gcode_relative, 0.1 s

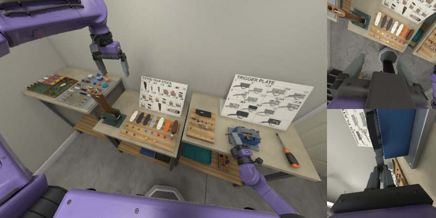R 454 -372 942, 100 8 0, 0 -1 -100, 14. L 545 263 1257, 0 0 -100, 0 -100 0, 94. Base. Camera 126 7 1529, 64 6 -77, 9 -100 0

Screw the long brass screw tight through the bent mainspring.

T1 G91 G1 X0.0 Y-0.2 Z0.4 A-11.8 B-0.9 C0.1 S13.9
